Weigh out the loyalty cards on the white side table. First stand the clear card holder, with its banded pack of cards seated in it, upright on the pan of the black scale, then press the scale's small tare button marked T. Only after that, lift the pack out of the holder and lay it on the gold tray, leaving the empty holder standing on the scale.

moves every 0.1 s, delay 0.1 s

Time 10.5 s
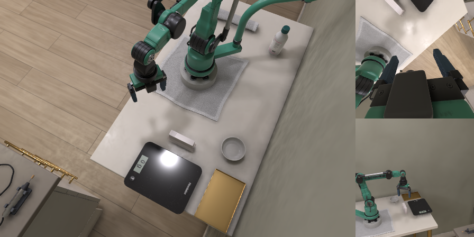C568 R474664332496600502411497455076

hold
R503503498499498499500
R507508494497495498500
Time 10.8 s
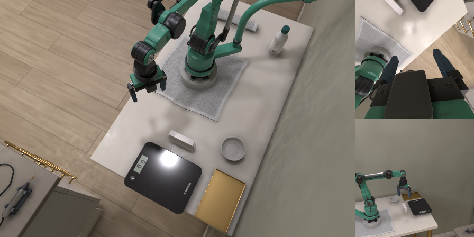C568 R474664332496600502411497455076

R512515489495491497500
R518522484493488495500
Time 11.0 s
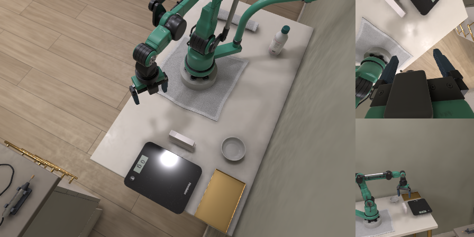C568 R476666331498600499413497451076

R521526482492485494500
R522526482492485493478
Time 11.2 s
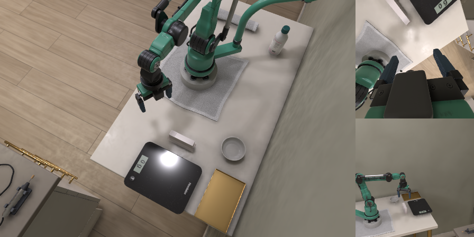C568 R480671327502600494418498443076

R523527482492484492500
R523527482492484492500
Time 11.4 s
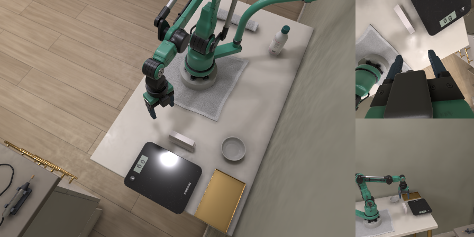C568 R485677323508599489425498434054

R522529483492484492500
R520530484493485491500
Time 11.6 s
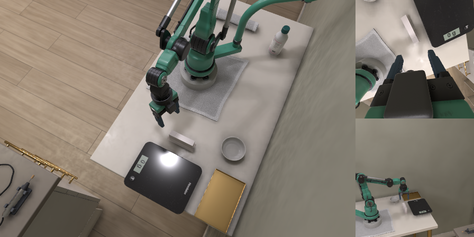C568 R490682320515598484433499426054

R519532485494485490500
R518532487495485491500
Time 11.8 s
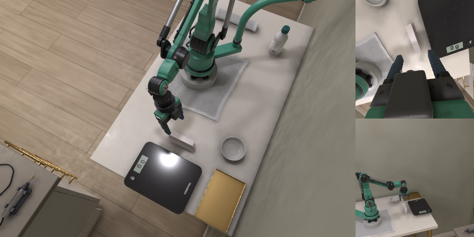C568 R494689317524595482441499419054

R514528490496488493500
R509522494497491494500
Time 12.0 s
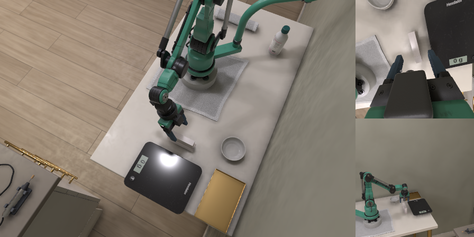C568 R498696314531593482450500413054

R505513497498495496500
R502506499
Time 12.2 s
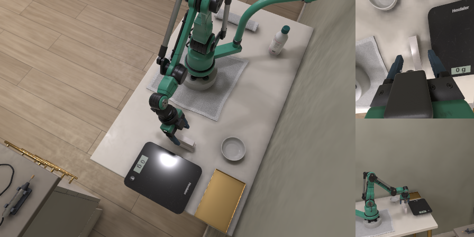C568 R499700313536591482455500411054

hold
hold
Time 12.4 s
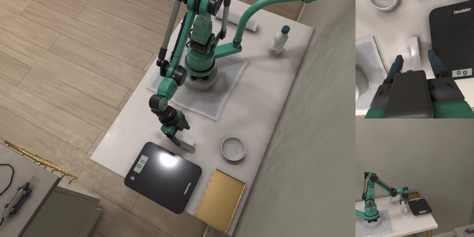C568 R500701313537591482456500410054

R499502500
R499510500
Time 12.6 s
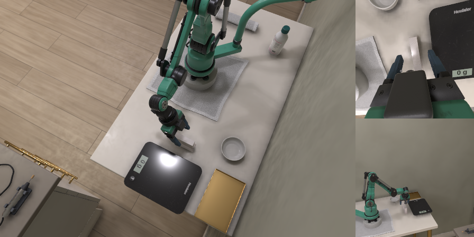C568 R499701313537591482456500410054

R499519500501499500486
R500522500
